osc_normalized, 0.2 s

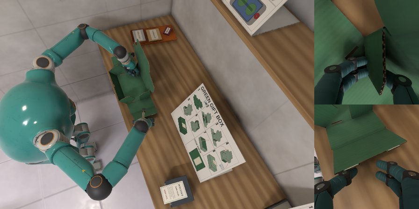R 522 -192 900, 21 48 -85, 93 -36 2, 33, tips 0 -26 145, 12 25 147, -12 24 147. L 577 169 868, 30 -3 -95, 67 -71 23, 0, tips 0 11 146, 12 -6 145, -12 -3 143. Base. Camera 399 -648 1979, 19 44 -88, 94 -35 3

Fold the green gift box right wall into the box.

[0.003, 0.015, 0.023, 0.020, 0.020, 0.019, 0.47, 0.000, -0.006, 0.002, 0.000, 0.000, 0.000, 0.000, 0.000, 0.000, 0.000, 0.000, 0.000, 0.000, 0.000, 0.000, 1.00, 0.000, 0.000, 0.000, 0.000, 0.000, 0.000, 0.000, 0.000, 0.000, 0.000, 0.000, 0.000]
